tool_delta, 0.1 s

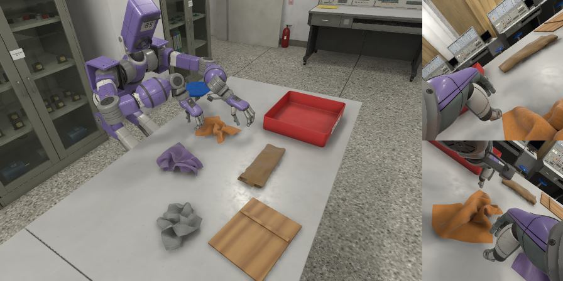R -109 684 1098, -14 98 17, 83 21 -52, 41, tips 15 19 125, 21 75 125, 4 75 125, -13 76 121. L 126 692 1093, 21 97 -14, -82 25 51, 41, tips 15 -19 124, 21 -75 126, 4 -75 125, -13 -76 122. Base. Camera 1543, -2 59 81, 100 4 0

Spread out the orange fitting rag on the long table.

R506497521500500500501t500500500i500500500m500500500r500500500 L501502514500500500501t500500500i500501499m500500500r500500500
